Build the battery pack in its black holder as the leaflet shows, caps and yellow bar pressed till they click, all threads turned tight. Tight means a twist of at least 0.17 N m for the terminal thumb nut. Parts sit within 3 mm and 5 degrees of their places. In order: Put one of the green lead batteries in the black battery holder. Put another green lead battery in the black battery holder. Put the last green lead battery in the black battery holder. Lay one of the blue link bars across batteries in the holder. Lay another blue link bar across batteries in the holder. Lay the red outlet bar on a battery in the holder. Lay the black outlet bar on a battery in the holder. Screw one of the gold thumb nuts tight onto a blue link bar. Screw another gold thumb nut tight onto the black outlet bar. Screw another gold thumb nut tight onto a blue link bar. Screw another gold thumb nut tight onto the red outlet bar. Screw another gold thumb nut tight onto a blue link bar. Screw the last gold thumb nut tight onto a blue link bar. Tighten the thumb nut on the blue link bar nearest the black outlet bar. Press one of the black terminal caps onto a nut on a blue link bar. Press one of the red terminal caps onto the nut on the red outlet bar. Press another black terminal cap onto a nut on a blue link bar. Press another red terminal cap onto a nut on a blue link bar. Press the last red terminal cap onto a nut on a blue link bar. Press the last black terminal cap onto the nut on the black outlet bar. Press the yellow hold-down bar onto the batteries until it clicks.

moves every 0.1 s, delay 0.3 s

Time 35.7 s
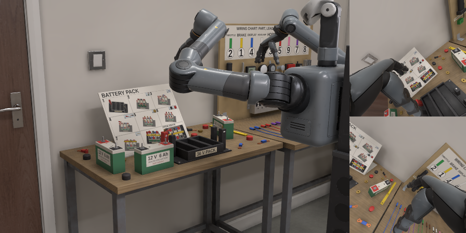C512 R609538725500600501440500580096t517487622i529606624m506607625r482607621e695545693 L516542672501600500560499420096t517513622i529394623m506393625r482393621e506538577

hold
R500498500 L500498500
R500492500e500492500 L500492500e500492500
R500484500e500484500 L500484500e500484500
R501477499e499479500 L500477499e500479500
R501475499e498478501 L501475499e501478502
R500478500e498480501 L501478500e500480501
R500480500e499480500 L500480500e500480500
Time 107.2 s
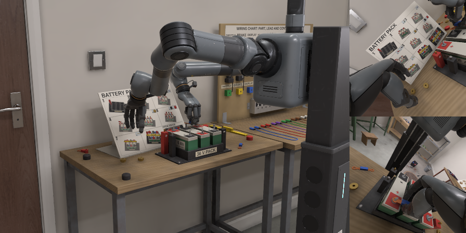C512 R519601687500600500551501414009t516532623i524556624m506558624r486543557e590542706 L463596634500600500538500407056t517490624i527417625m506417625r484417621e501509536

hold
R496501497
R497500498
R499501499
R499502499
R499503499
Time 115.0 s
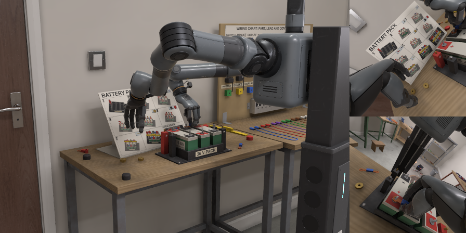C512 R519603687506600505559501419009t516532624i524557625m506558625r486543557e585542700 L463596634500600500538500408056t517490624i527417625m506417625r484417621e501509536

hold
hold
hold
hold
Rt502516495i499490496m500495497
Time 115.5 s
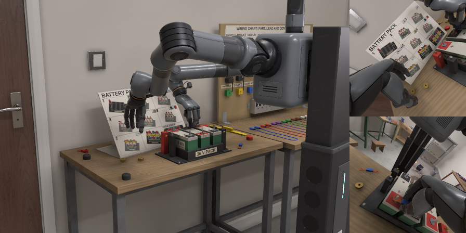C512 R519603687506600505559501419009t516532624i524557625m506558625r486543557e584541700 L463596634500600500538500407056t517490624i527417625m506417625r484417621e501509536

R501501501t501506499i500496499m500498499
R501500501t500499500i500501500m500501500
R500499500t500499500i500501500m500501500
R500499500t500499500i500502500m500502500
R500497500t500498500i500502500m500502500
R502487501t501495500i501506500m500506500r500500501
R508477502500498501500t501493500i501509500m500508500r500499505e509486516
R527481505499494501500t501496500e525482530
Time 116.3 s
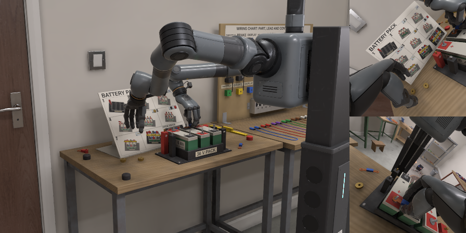C512 R519603687506600505559501419013t516530624i525559625m506560625r486543557e585541700 L463596634500600500538500408056t517490624i527417625m506417625r484417621e501509536

R548491508499489501500r500499505e539484538
R560500510498485501500r500499505e546491536
R564504511498482501500t500501500r500499504e550492531
R564507510498480501500r500499503e547487525
R563510509497479501500e545488519
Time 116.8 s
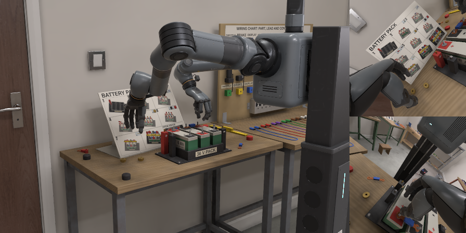C512 R533596689504600506568502427028t517524624i525568625m506568625r487542562e595535712 L463596634500600500538500408056t517490624i527417625m506417625r484417621e501509536

R558518509497480500500e542496513
R552527509498483500500e537503508
R538534507498486500500
R523537504499489499500
R510533501500493499500
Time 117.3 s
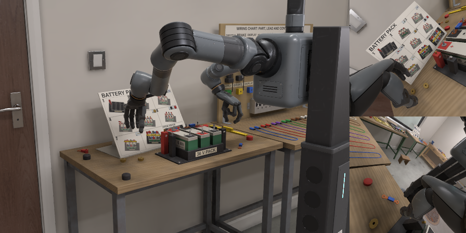C512 R567603695499600502590501457027t517525624i525568625m506568625r487540566e621530725 L463596634500600500538500407056t517490624i527417625m506417625r484417621e501509536

R503526499500496500500
R501515500
hold
R501500500
hold
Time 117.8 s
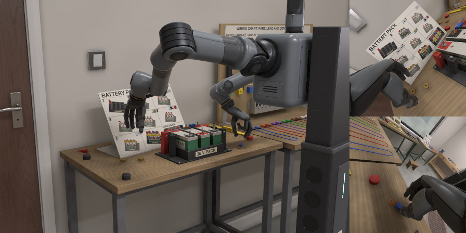C512 R575620696500600500596500471027t517525624i525569625m506568625r487540566e628537725 L463596634500600500538500408056t517490624i527417625m506417625r484417621e501509536

R500501500
R499506500
R499512499500499500500
R499516499
R500518499500499500500
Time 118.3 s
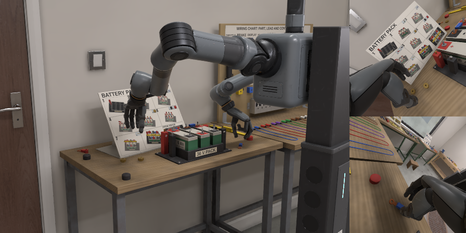C512 R575620697499600500596501471027t517525624i525569625m506568625r487540566e627538725 L463596634500600500538500408056t517490624i527417625m506417625r484417621e501509536

R500515500
R500510500
R500505500
hold
hold
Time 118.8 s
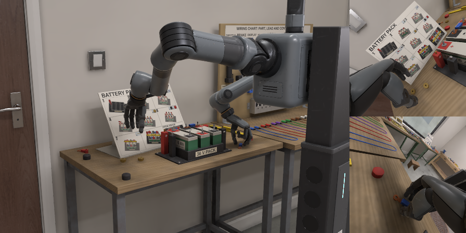C512 R575629696500600500596500472027t517525624i525569625m506568625r487540566e625542723 L463596634500600500538500408056t517490624i527417625m506417625r484417621e501509536

Rt500506500i499494500m500495500
hold
Rt500507500i499494500m500494500
Rt500507500i499494500m500494500
Rt500508499i499494500m500494500
R502501500t500509499i499493500m500494500
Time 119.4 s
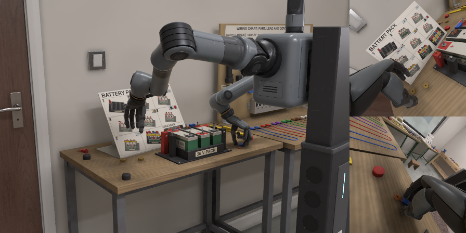C512 R575629696499600500596501472021t517527624i525564625m506565625r487540566e625543723 L463596634500600500538500408056t517490624i527417625m506417625r484417621e501509536

Rt500504499i500498500m500499500
R501501500t501511497i500495498m500496498
Rt502519494i499493497m500493496r500500497
Rt503524491i499489495m500491495
R501494499r500500497
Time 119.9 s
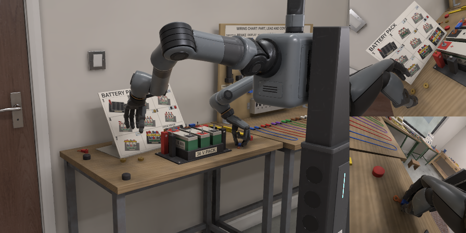C512 R575629696499600500596501472011t516531625i524558626m506559626r487540566e625543723 L463596634500600500538500408056t517490624i527417625m506417625r484417621e501509536

R500483499i499488496m500490496r500500497
R497475490500503500500e499488503
R492473474500506500500m500489495r500500497e492490501
R487474460500508499500
R485477452499511499500t502521493i499487495r500501497
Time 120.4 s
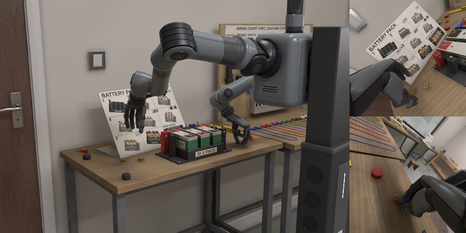C512 R575626696499600500596500472008t517534624i525559625m506559625r487540562e626541724 L463596634500600500538500407056t517490624i527417625m506417625r484417621e501509536

R482479450499513500500
R479479451499513500500
R472478456499514500500t503522492r500501498e471501490
R463478463499515500500e468498488
R456478472499515500500
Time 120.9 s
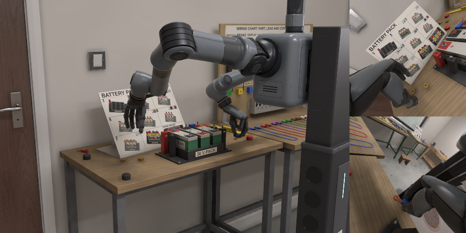C512 R568612675500600500590500456008t516534624i525558625m506559625r487541558e618540722 L463596634500600500538500408056t517490624i527417625m506417625r484417621e501509536

R451478483500514500500
R449480492500513500500
R449482497499512500500
R454486500499510501500
R460489501500508501500
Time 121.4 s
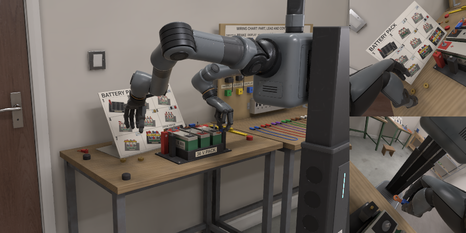C512 R548600657500600500575500433008t516534624i524558625m506559625r486542556e601539715 L463596634500600500538500408056t517490624i527417625m506417625r484417621e501509536

R469496501500506501500
R481506501500503501500e488498489
R491510501
hold
hold
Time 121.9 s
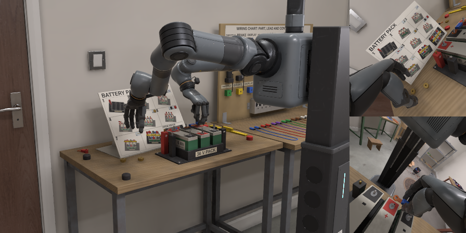C512 R524593655501600500562499421008t516534624i524558625m506559625r486542556e587537705 L463596634500600500538500408056t517490624i527417625m506417625r484417621e501509536

R500500501
hold
hold
R501501500
R502502499
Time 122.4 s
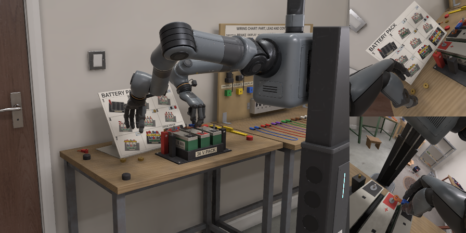C512 R522596656500600500561500421008t516534624i524558625m506559625r486542556e585537703 L463596634500600500538500407056t517490624i527417625m506417625r484417621e501509536

R503503499
R502504499
R500505500
R500506500
R500506500
R500505500
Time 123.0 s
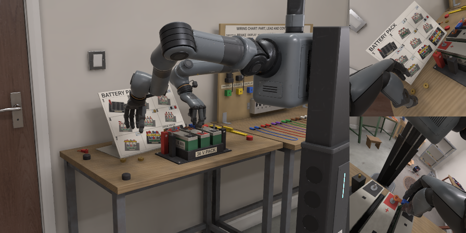C512 R523597655500600500561500421008t516534624i524558625m506559625r486542556e586538703 L463596634500600500538500407056t517490624i527417625m506417625r484417621e501509536

R500505500
R500505500
R500505500t504522492r500501500
R501506500
R501506500
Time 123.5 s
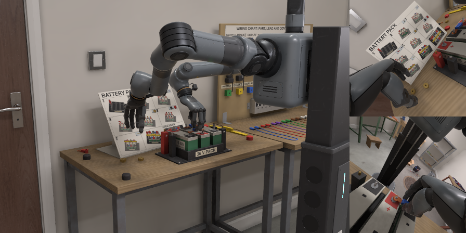C512 R522601655500600499561500421008t516534624i524558625m506559625r486542556e586539703 L463596634500600500538500408056t517490624i527417625m506417625r484417621e501509536

R500505500
R500504500
hold
R500500500
hold
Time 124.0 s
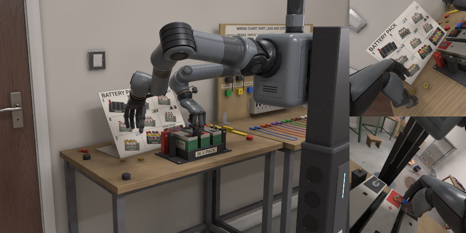C512 R522604655500600500561500421008t517534624i524558625m506558625r486543556e586541702 L463596634500600500538500408056t517490624i527417625m506417625r484417621e501509536

hold
hold
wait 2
Rt503519494i499489496m500491496 L490499490500506500500t500502500i500499500m500499500r500499500
Rt501508498i500496499m500496499 L480498481499513500500
R500499500t500499500i500501500m500501500 L477497478499517500500
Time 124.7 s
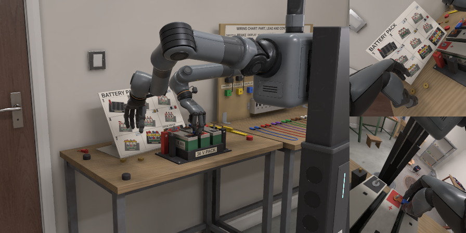C512 R522603655500600500561500421008t517533624i524558625m506558625r486543556e586541702 L463596634500600500538500407056t517490624i527417625m506417625r484417621e501509536

Rt500499500i500501500 L478497478500518499500r500499500
Rt500499500i500502500m500502500 L479498480500518499500
Rt500498500i500502500m500502500 L481501482500516500500
R500498500t500496500i500505500m500504500 L484504485500512500500
R501490500t500494499i501507499m500507499r500499504 L491503491500507500500
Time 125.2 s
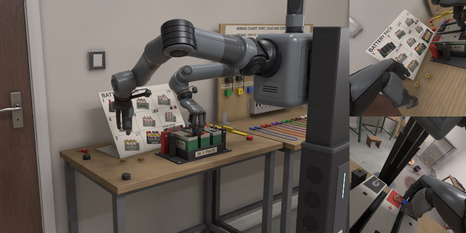C512 R522603655500600500561500421012t517531624i525560625m506560625r486543556e586541702 L452595623500600500513500401059t517491624i527416625m506416625r484416621e501507536

R501481500t500496499r500499505
R501475501m500503500r500499505 L501500500500500500500
R500475501i500501500r500499505
R500482500r500499505
R500490500r500499504
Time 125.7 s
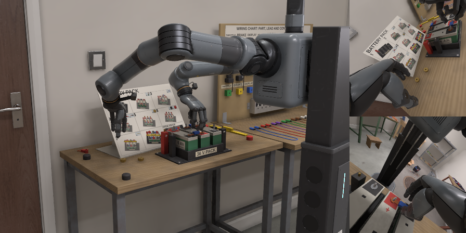C512 R523598655500600500561500421025t516526624i525567624m506567624r487542560e586539703 L446596618499600500498500400059t517491624i527416625m506416625r484415621e499510538

R499496500
hold
hold
hold
B500500504
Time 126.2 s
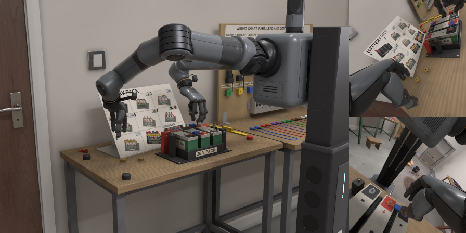C512 R522591655500600500561500421025t516526623i525568624m506567625r487541566e586536704 L447596618500600500498500400059t517491624i527416625m506416625r484415621e499510538

B500500514
B500500529
R500499498 L500500498 B500500544
B500500556
L500500497 B500500564
R500500499 B500500569
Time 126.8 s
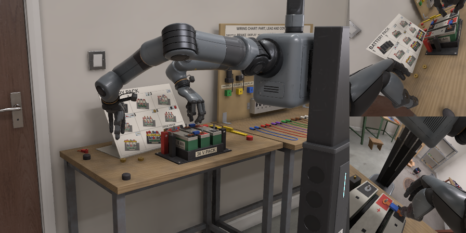C512 R520591651500600499566500425025t516526623i525568624m506567625r487541566e582536703 L446596609500600500504500400059t517491624i527416625m506416625r484415621e502510534

L500499499 B500500572
B501500573
B501500570
B500500565
B500500556
